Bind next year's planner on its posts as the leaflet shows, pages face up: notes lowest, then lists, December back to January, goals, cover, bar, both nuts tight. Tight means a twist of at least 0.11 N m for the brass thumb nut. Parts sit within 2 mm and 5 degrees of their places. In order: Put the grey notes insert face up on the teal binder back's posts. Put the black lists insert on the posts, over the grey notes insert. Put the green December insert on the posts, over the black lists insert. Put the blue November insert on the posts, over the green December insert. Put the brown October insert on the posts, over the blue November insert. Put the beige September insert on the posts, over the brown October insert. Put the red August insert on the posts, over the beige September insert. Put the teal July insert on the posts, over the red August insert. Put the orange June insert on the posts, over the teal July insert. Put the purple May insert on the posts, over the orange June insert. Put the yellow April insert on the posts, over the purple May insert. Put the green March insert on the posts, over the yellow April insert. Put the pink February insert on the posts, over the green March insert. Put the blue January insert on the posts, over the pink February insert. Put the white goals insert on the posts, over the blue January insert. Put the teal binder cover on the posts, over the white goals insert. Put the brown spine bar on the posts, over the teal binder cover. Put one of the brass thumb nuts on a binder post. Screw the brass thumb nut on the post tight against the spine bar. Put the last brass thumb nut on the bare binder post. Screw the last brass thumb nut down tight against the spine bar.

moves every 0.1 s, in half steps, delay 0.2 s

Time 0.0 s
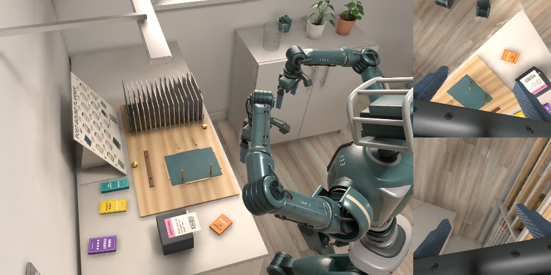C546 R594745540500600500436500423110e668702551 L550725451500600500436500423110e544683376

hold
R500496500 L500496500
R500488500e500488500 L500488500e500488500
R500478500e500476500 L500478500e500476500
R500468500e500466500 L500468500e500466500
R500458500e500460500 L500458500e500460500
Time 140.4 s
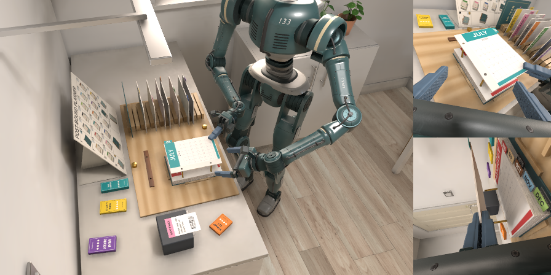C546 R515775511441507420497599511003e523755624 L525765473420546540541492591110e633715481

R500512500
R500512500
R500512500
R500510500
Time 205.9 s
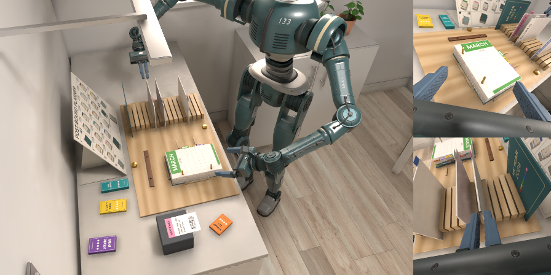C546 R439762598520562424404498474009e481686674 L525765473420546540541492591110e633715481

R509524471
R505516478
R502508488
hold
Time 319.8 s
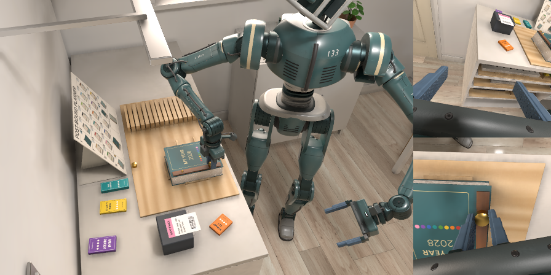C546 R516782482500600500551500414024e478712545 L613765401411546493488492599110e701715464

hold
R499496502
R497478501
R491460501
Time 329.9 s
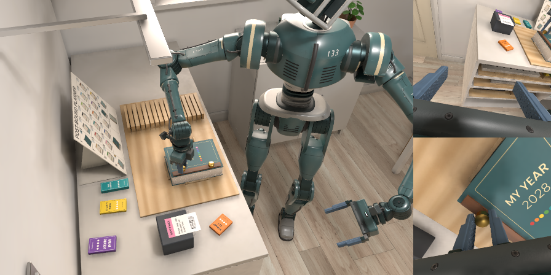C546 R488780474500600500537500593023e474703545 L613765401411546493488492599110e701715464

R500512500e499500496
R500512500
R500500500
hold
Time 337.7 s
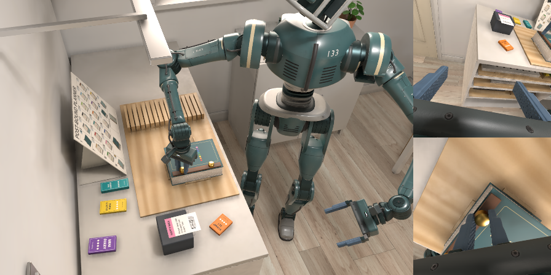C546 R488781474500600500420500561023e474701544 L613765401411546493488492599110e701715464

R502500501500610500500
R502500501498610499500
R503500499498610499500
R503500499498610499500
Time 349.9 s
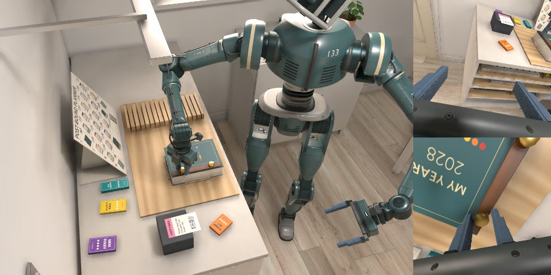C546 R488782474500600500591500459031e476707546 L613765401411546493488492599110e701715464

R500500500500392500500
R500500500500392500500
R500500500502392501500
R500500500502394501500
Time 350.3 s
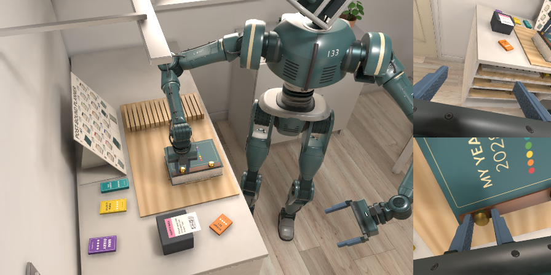C546 R488782474500600500593500536031e475705545 L613765401411546493488492599110e701715464

R500500500502394501500
R500500500500392500500
R500500500501392498500
R500500500502392501500
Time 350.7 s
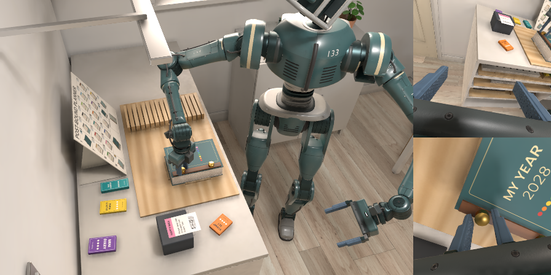C546 R488782474499600500541501591031e474704545 L613765401411546493488492599110e701715464

R500500500502392501500
R500500500502392501500
R498500499500394500500
R500500500500394500500
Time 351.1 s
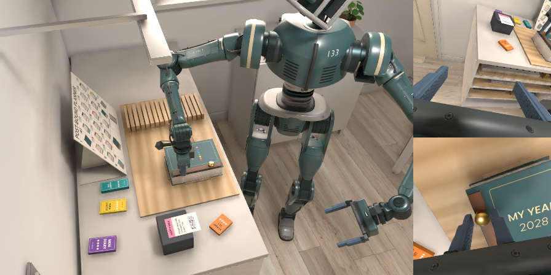C546 R488782474500600500465500594031e474703544 L613765401411546493488492599110e701715464

R500500500502392501500
R500500500502392501500
R500500500502392501500
R500500500501400498500
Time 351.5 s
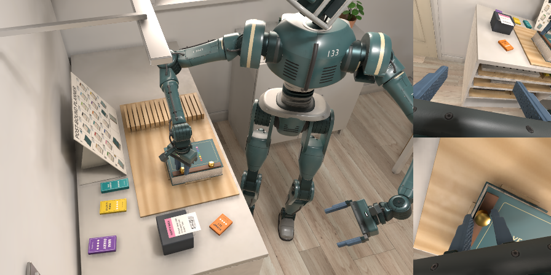C546 R488782474499600500409499542031e474701543 L613765401411546493488492599110e701715464

R500500500501436498500
R500500500500476500500
hold
R500500500500500500484
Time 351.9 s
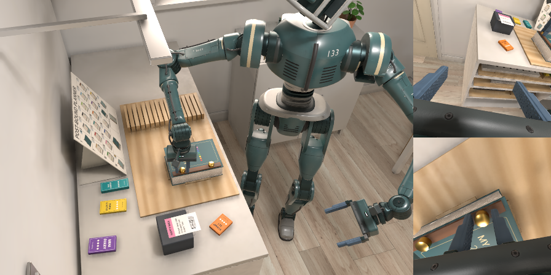C546 R488782474500600500400500495031e474701543 L613765401411546493488492599110e701715464

hold
hold
hold
hold
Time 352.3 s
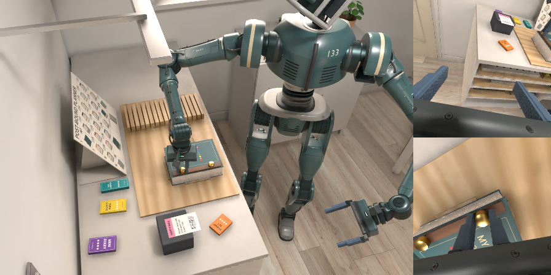C546 R488782474500600500400500495022e473701543 L613765401411546493488492599110e701715464

R500500500500500500491
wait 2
R500500500500544500500
R500500500500588500500
R500500500498608499500
R502500501498610499500
R502500501498610499500
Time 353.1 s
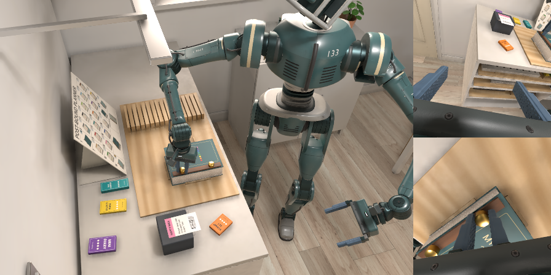C546 R488782474500600500406500535022e474701544 L613765401411546493488492599110e701715464

R502500501498610499500
R502500501498610499500
R502500501498610499500
R503500499498610499500
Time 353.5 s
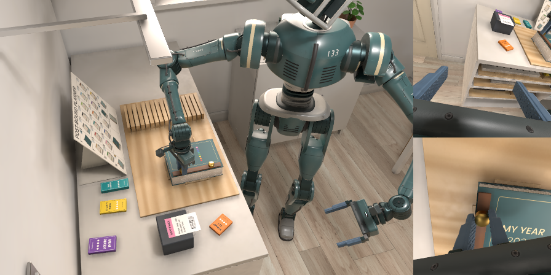C546 R488782474499600500469500595022e474703544 L613765401411546493488492599110e701715464

R503500499498610499500
R503500499498610499500
R503500499497610501500
R501500498496610501500
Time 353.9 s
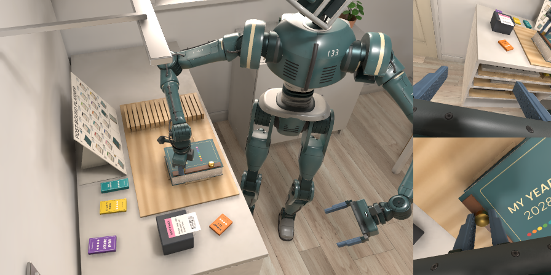C546 R488782474500600501537499593022e475704545 L613765401411546493488492599110e701715464

R501500498496610501500
R501500498497610501500
R501500498497610501500
R501500498497610501500e502504501
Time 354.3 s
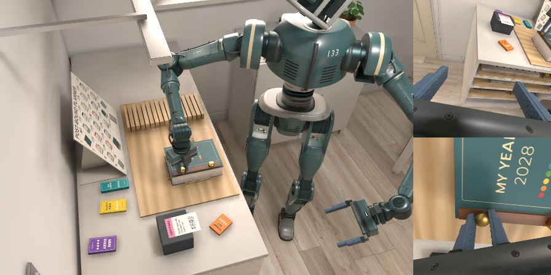C546 R488782474500600500593500538022e475706545 L613765401411546493488492599110e701715464

R501500498497610501500
R501500498498610499500
R501500498498610499500
R501500498498610499500
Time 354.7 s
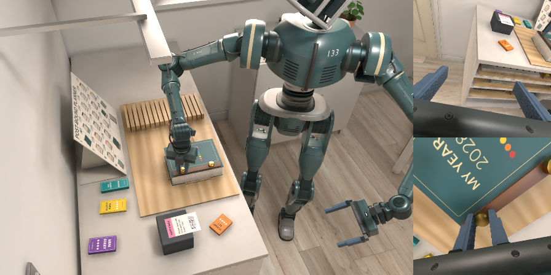C546 R488782474500600500592500460022e476707546 L613765401411546493488492599110e701714464

R499502497497610501500
R499502497497610501500
R499502497498610499500
R499502497498610499500
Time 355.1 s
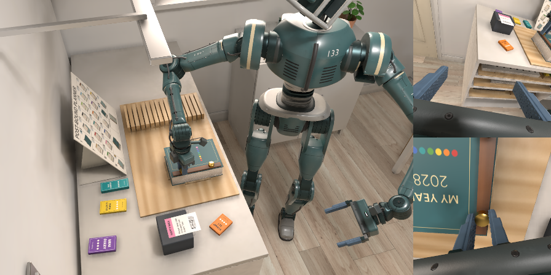C546 R488782474499600500536501407022e477711547 L613765401411546493488492599110e701714464

R498502499497610501500
R498502499497610501500
R500502500497610501500
R500502500497610501500e510520508
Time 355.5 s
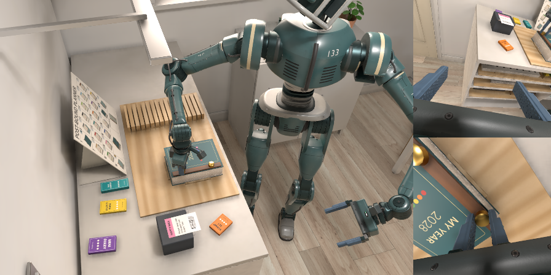C546 R488782474500600501458501409022e480715548 L613765401411546493488492599110e701715464

R500502500497602501510
R500502500497566501509
R500500500499526502500
R500500500
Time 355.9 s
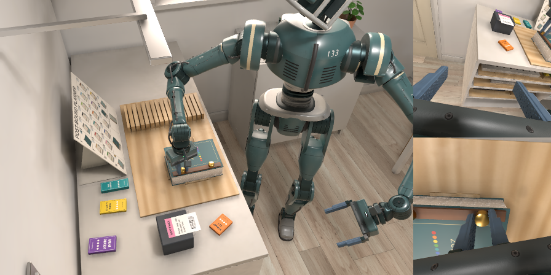C546 R488782474501600500408501462029e482719549 L613765401411546493488492599110e701715464

hold
hold
R500500500500484500500
R500500500500466500500
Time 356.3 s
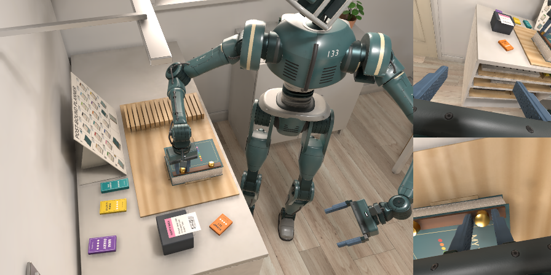C546 R488782474500600500406500467031e482720549 L613765401411546493488492599110e701715464

R500498500500434500500
R500498500500404500500
R500500500500390500500
R500500500502388501500
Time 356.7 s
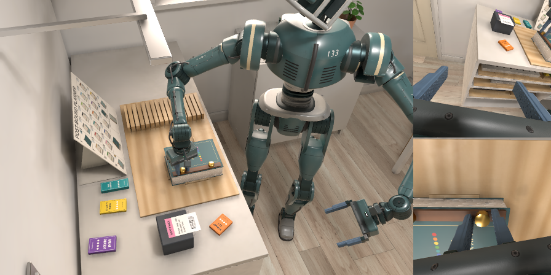C546 R488782474500600500423500436031e480716548 L613765401411546493488492599110e701715464

R500500500502388501500
R498500499502386501500
R500500500503386499500
R500500500503388499500
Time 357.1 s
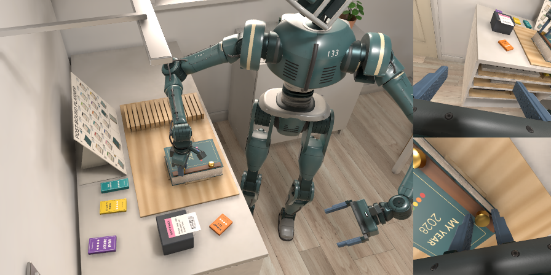C546 R488782474499600500493500400031e478712547 L613765401411546493488492599110e701715464

R500500500501388498500
R500500500500386500500
R500500500500386500500
R500500500502386501500
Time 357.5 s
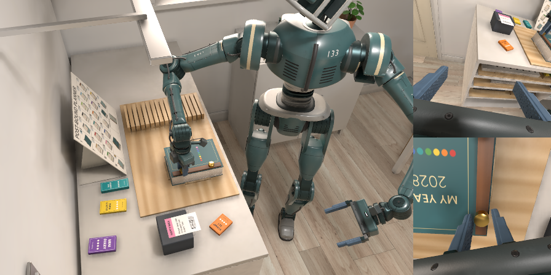C546 R488782474500600500569500427031e476708546 L613765401411546493488492599110e701715464

R500500500502388501500
R500500500502388501500
R500500500500386500500
R500500500502386501500
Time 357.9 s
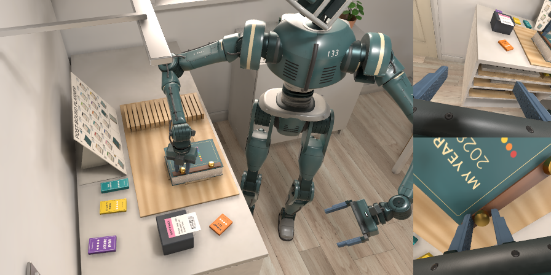C546 R488782474500600500600500501031e475706545 L613765401411546493488492599110e701715464

R500500500502386501500
R500500500502388501500
R500500500502388501500
R500500500501386498500
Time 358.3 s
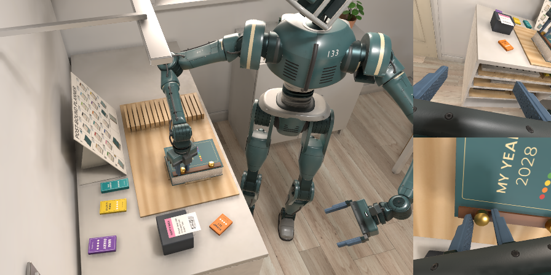C546 R488782474499600500567500574031e475704545 L613765401411546493488492599110e701715464

R500500500501386498500
R500500500502388501500
R500500500502388501500
R500498500500394500500
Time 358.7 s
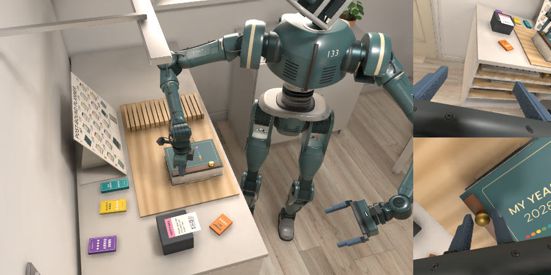C546 R488782474500600500491500600031e474703544 L613765401411546493488492599110e701715464

R499500502500432500500
R500500500500474500500
hold
R500500500500500500484
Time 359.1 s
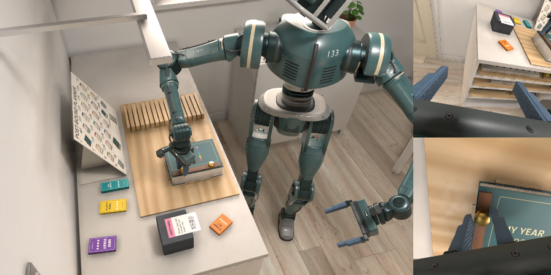C546 R488782474500600500436500577031e474702544 L613765401411546493488492599110e701715464

R500500500
hold
hold
hold
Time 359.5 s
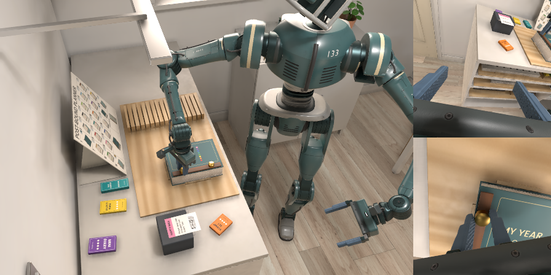C546 R488782474500600500436500577023e474702544 L613765401411546493488492599110e701715464

hold
R500500500500542500490
R500500500498586499500
R500500500498606499500
R500500500500606500500
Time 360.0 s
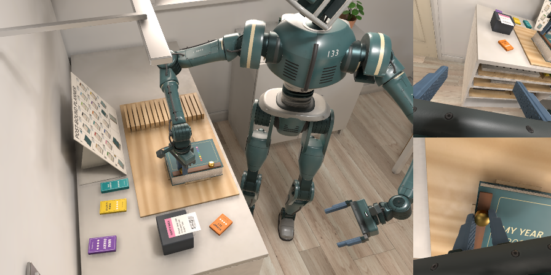C546 R488782474500600500452500588023e474702544 L613765401411546493488492599110e701715464

R500500500498606499500
R500500500497606501500
R500500500500606500500
R500500500498606499500
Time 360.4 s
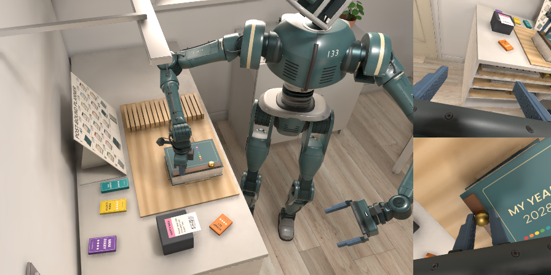C546 R488782474500600500527500596023e474704545 L613765401411546493488492599110e701715464

R500500500498606499500
R500500500498606499500
R500500500499606502500
R500500500500606500500
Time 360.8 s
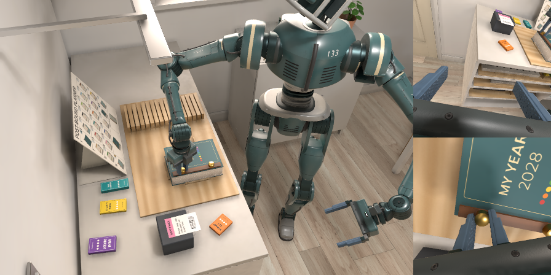C546 R488782474500600500586500550023e475706545 L613765401411546493488492599110e701715464

R500500500498606499500
R500500500497606501500e501502503
R500500500497606501500
R500500500500606500500
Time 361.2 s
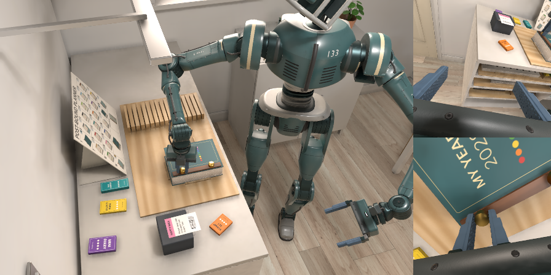C546 R488782474500600500597500476023e476707546 L613765401411546493488492599110e701715464

R500500500500606500500
R500500500498602499500
R500500500498586499500
R501500498500568500500
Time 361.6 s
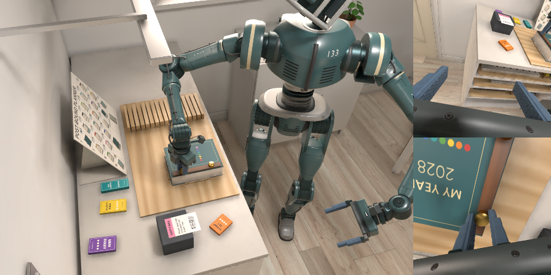C546 R488782474500600500553500415023e477709547 L613765401411546493488492599110e701715464

R501500498500558500500
R501500498497554501500
R500500500497554501500
R501500498498552499500
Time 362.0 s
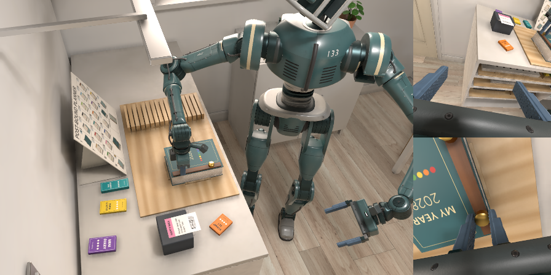C546 R488782474500600500507500400023e478712547 L613765401411546493488492599110e701715464

R501500498500534500500
R500500500500498500500
hold
hold
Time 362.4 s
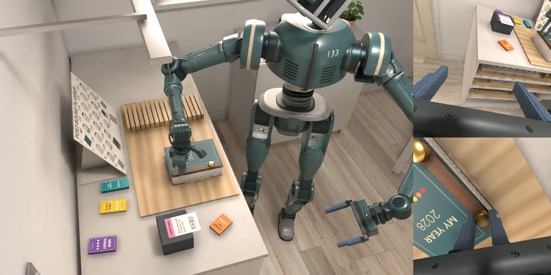C546 R488782474500600500482500402022e478713547 L613765401411546493488492599110e701715464

hold
hold
R500500500500514500500
R500500500500532500500
R500500500500542500500
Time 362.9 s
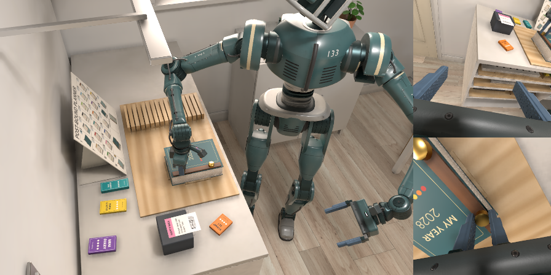C546 R488782474500600500483500401022e478713548 L613765401411546493488492599110e701715464

R500500500500542500500
R500500500500526500500
hold
R500500500500504500500
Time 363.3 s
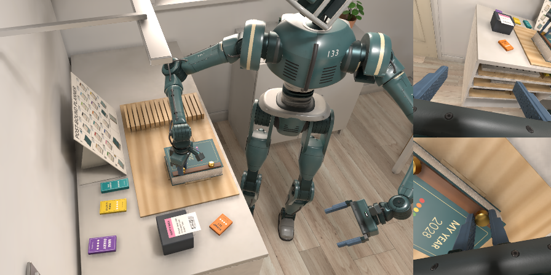C546 R488782474500600500459500409023e479714548 L613765401411546493488492599110e701715464

hold
hold
R500500500500502500513
hold
